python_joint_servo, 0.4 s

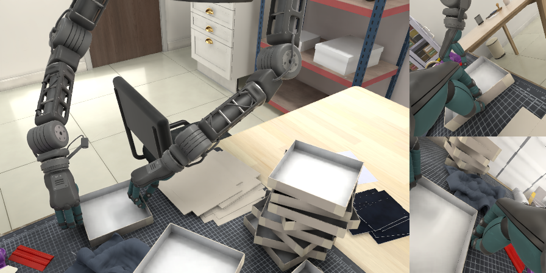R joints 30 29 -41 59 65 -32 -32, 625 -252 27, 9 5 -99, 85 52 11, 0, tips 14 39 124, 22 48 125, 4 49 125, -12 51 122. L joints 29 2 -53 56 59 -31 -45, 521 -113 21, 9 -20 -97, -43 87 -23, 0, tips 16 -40 124, 21 -52 125, 4 -51 124, -13 -48 122. Torso joints 462. Base. Camera 1172 143 714, -81 -10 -58, -13 99 0
right.servo_j([0.519, 0.515, -0.715, 1.029, 1.142, -0.563, -0.563])
right.gripper.move(0.000)
right.move_thumb(0.014, 0.039, 0.124)
right.move_index(0.022, 0.048, 0.125)
right.move_middle(0.004, 0.049, 0.125)
right.move_ring(-0.012, 0.051, 0.122)
left.servo_j([0.507, 0.034, -0.920, 0.977, 1.029, -0.549, -0.778])
left.gripper.move(0.000)
left.move_thumb(0.016, -0.040, 0.124)
left.move_index(0.021, -0.052, 0.125)
left.move_middle(0.004, -0.051, 0.124)
left.move_ring(-0.013, -0.048, 0.122)
torso.move(0.462)
base.move(0.000, 0.000, 0.000)

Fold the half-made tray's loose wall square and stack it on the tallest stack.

right.servo_j([0.533, 0.528, -0.679, 0.976, 1.231, -0.562, -0.661])
right.gripper.move(0.001)
right.move_thumb(0.014, 0.042, 0.122)
right.move_index(0.021, 0.050, 0.125)
right.move_middle(0.004, 0.049, 0.124)
left.servo_j([0.507, 0.033, -0.920, 0.976, 1.029, -0.548, -0.778])
left.move_thumb(0.017, -0.055, 0.118)
left.move_index(0.020, -0.041, 0.121)
left.move_middle(0.004, -0.050, 0.123)
left.move_ring(-0.011, -0.045, 0.120)
